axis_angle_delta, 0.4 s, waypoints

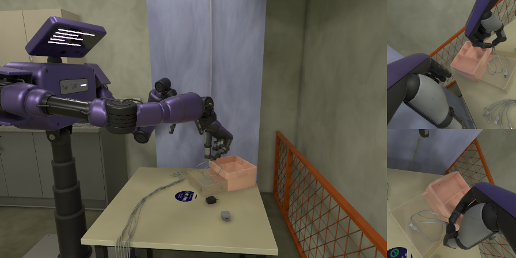R 886 42 929, -10 -20 -97, 65 73 -22, 0, tips 28 71 196, 31 100 199, 11 79 110, -18 75 98, -39 73 89. L 705 294 1036, 0 0 -100, -100 0 0, 168, tips 26 18 216, 37 -182 218, 7 -183 219, -22 -184 213, -49 -181 180. Camera 920 -1317 1430, -10 97 -23, 99 10 -2

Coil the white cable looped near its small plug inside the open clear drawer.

right position: 2.1 -0.6 -2.7; rotation: 0.46 -0.26 0.85 15.8; gripper: 0.0; thumb: 0.2 1.0 -0.4; index: 0.2 -1.1 -0.6; middle: 0.0 0.0 0.0; ring: 0.0 0.1 0.0; little: 0.1 0.0 0.0
left position: 0.0 0.0 0.0; rotation: 0.71 -0.66 0.26 0.1
